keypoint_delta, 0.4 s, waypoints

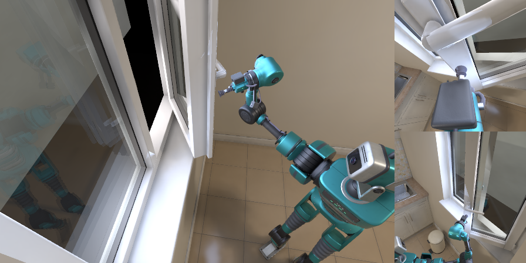R 60 526 605, -93 23 -28, -25 15 96, 40. Camera 1964, -2 77 64, 100 3 0

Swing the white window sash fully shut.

R451503474492494515499493516
